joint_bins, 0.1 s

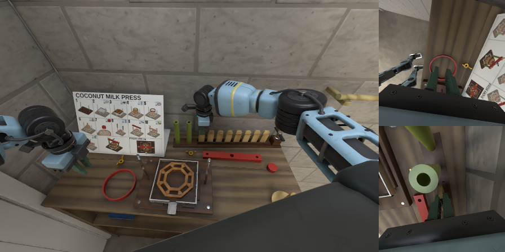R joints 98 26 -100 62 89 -74 -37, 598 -216 91, 0 0 -100, 96 -27 0, 7. L joints 119 45 -116 103 -86 73 -56, 479 252 171, -1 2 -100, 94 -35 -2, 18. Torso joints 476. Base. Head -16 45. Camera 144 -22 619, 68 -19 -71, -27 -96 0

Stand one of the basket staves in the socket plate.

131 129 129 131 128 125 129 1 128 128 128 128 128 128 128 41 128 128 128 128 128 128
